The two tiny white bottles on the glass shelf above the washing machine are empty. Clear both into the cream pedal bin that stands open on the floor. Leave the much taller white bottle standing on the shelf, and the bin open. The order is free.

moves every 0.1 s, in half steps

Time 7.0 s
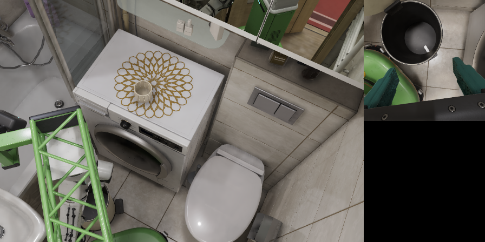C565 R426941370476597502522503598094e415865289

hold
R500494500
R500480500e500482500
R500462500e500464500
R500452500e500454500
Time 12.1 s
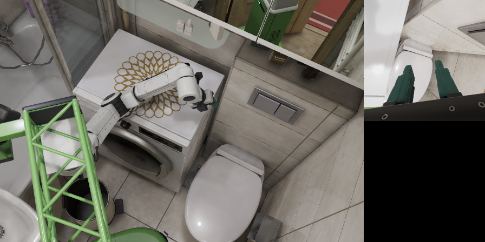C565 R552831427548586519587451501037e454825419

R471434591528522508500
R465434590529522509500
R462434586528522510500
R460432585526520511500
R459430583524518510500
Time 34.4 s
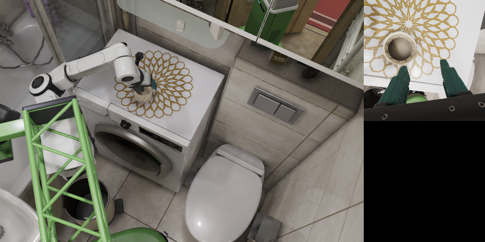C565 R487826444530591527595470494054e391803422

R552434579523514512500
R550434578523512512500
R550434578522512514500
R552434579520512513500
R552432577519512512500
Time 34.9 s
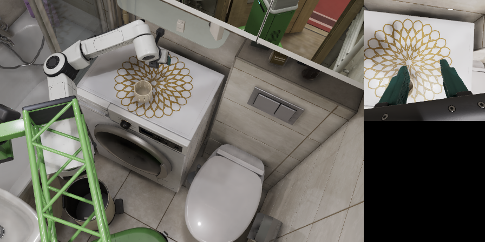C565 R501809465523588541596485478054e407784432

R551432576517510511500
R551432576519510512500
R549436575519510512500e566434507
R540446561515508510500
R531458545512504506500
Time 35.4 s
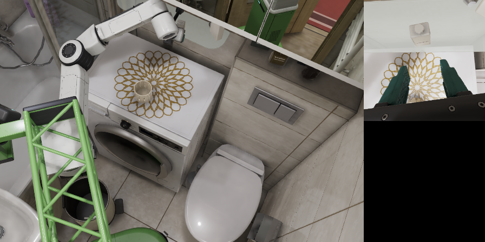C565 R513793484518584551595499469054e424768435

R517476524
hold
hold
hold
hold
R506506523492498503500
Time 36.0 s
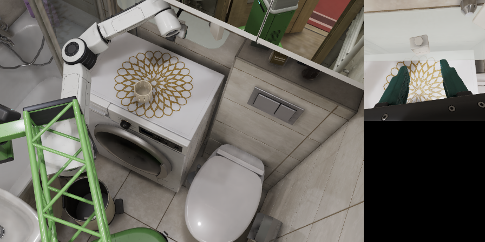C565 R514791486518583553595500468054e427766435

R514512543486496506500
R515516549483496507500
R515514541484496505500
R511512535489498503500
R507510526
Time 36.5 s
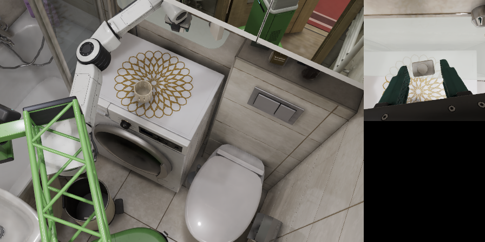C565 R518794497512590541596500471054e441765435

R502504514
hold
hold
R500500500501500498460
R500500500500500500460
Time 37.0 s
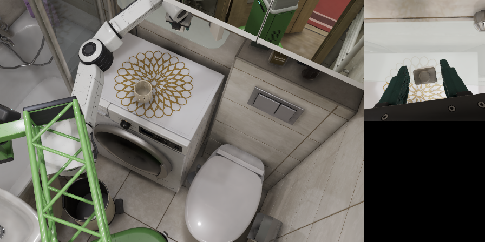C565 R518795499513590541596500471054e442765435

R500500500500500500460
hold
R500500500500500500460
R501498498500500500460
R501498498500500500490
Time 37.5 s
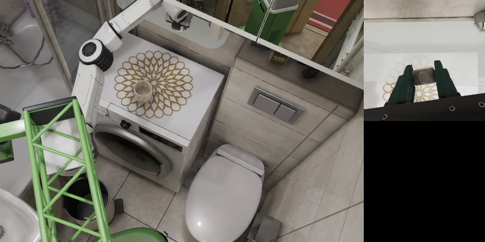C565 R518795499512590541596500471035e442765435

R500498500500500500490
R500500500500500500490
hold
hold
R498498499
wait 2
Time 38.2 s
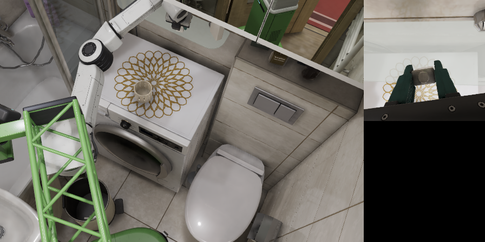C565 R518795499512590541596500471035e442765435

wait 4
R503498499
hold
hold
hold
R498490499
R497482494
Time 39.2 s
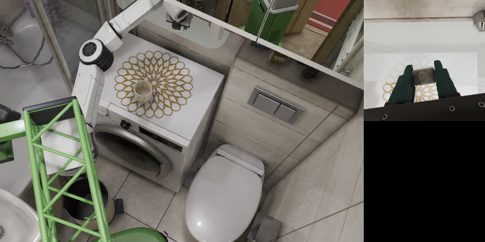C565 R518794499512590541596500471035e442765435

R489480474
R480486451
R471492431
R470500423e440504503
R479502449
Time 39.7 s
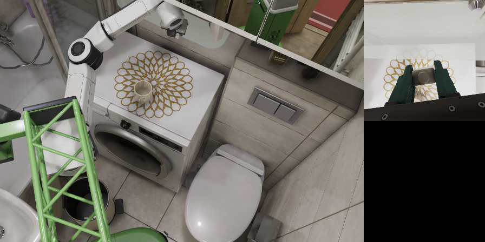C565 R513792485513590542596500471035e431765435

R492502480
hold
hold
hold
R491514477497496496500
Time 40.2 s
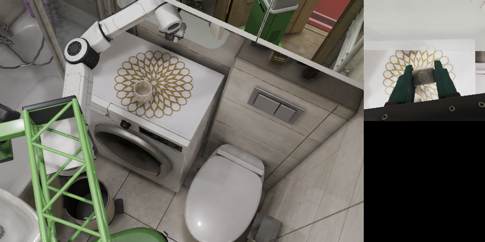C565 R512792482513590541596500471035e430765435

R482532452494490490500
R472548432489486486500
R466556417486484484500
R463560411484484483500
R461562410484482483500e441564487
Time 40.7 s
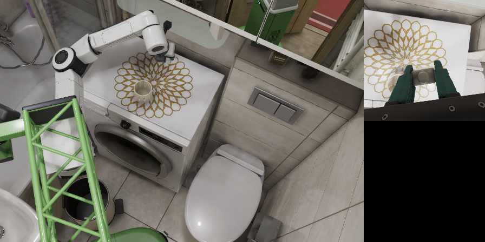C565 R504806463521592534598484485035e416778435

R461562410481482484500e441568483
R462562408480482483500e446570479
R462562408477482484500e449576473
R462564408474482484500
R462562408473480486500
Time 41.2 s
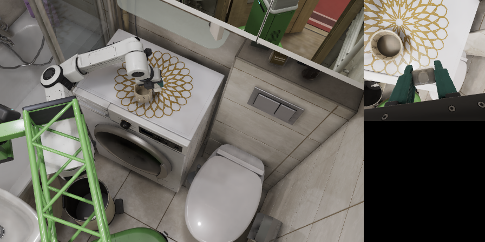C565 R494823438530593521594468507035e401798428

R461562410471480487500
R462562413469480491500
R463562415468478492500
R462562417469478495500
R461562423470476498500
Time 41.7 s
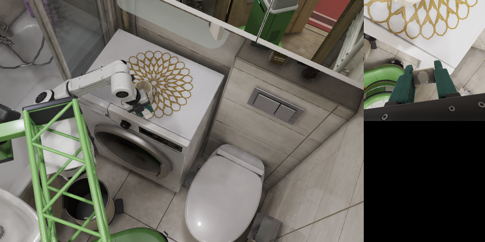C565 R484839416536593502587466535035e391820414

R463566429470476502500e464560434
R463568433472476506500e455530443
R462570439473474509500e454522445
R462570444475472509490
R464572448476472512490
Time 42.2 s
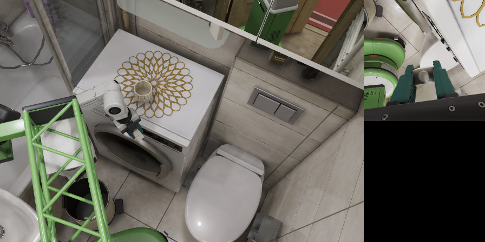C565 R474858399532594488576482562032e380832396

R467572451477474513490
R468574458479472514500
R468576463481472515500
R466578466482472518500
R464580470482470518500
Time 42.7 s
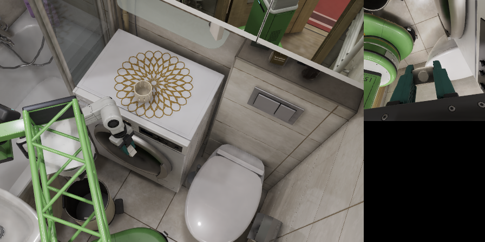C565 R465879389524594477558505581031e375839379

R459584474485470517500
R457590478486470518500
R454594480487470520500
R451596481487472520500e491508457
R449598485489474521500e500518448
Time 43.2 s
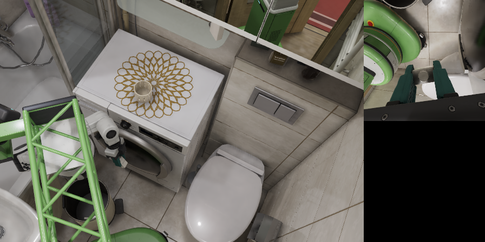C565 R453904383515594470532524592031e370841366

R448598487489476521500e506520454
R447598488492478520500e507516470
R448600491492480520500e509514482
R447598493492482520500e516516490
R446598495492484520500e521516495
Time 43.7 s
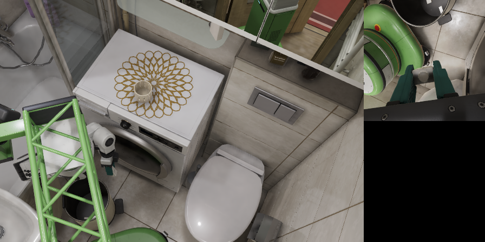C565 R439931380503593463508536593031e373846358

R446598495492486520500e524520497
R447598493493486519500
R448598491495486518500
R446598487497486519500
R447596484499486515500
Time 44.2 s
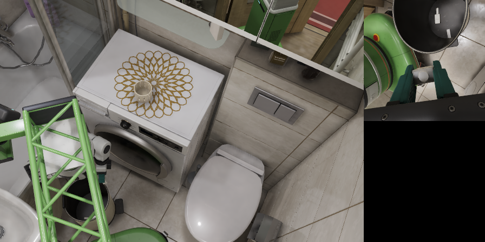C565 R425958377493590457489542590031e381852358

R448596482502486514500
R451598481507486513500
R453598478513488509500
R454598476519490507500
R457598475524490506500
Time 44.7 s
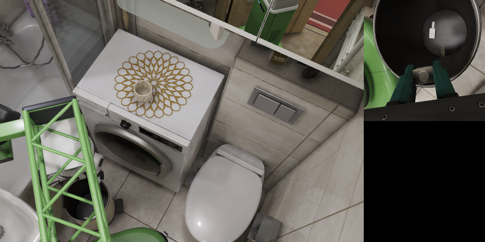C565 R413985371489593465476531592031e392859356

R460592477529492504500
R464584479535496502500
R473570483538500500500
R480556487538502500500
R487536491532504499500
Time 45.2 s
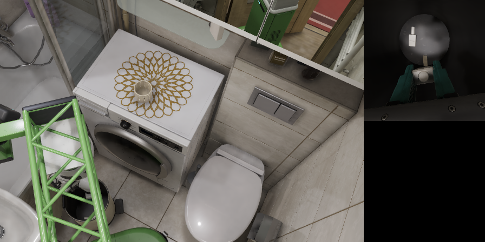C565 R405999366489599495473501596031e404864351

R492522494525504500500e529510483
R495510497513502500500e520506488
Re509502496
hold
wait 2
R500504500e498506499
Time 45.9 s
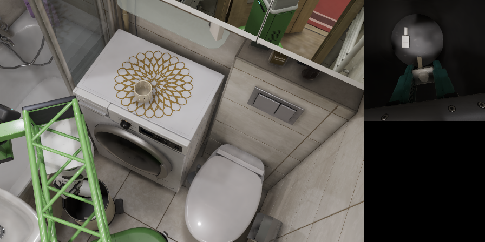C565 R404999365489599504475493597031e408866348

R500514500e498514499
R500526500e498526499
R500536500e498536499
R499544502e506544505
R499552502e527550521
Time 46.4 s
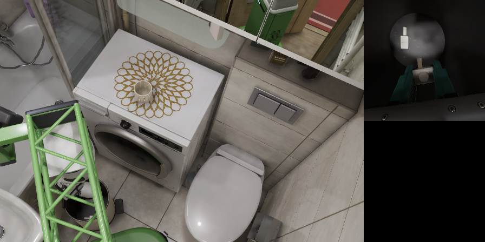C565 R404999366489599504475493597031e408873349

R500556500e537552524
R501554498e524550510
R500548500e504546497
R498548499e501544498
R498548499e498544499
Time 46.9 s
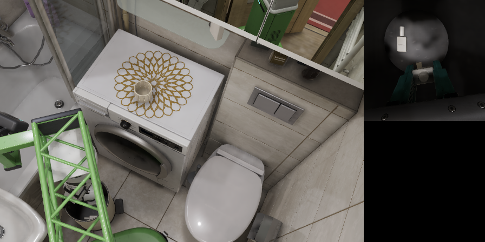C565 R404999366489599504475493597031e413887351

R500546500e497544496
R500546500e495544497
R500548500e503544504
R502548501e502546501
R500546500e497544496
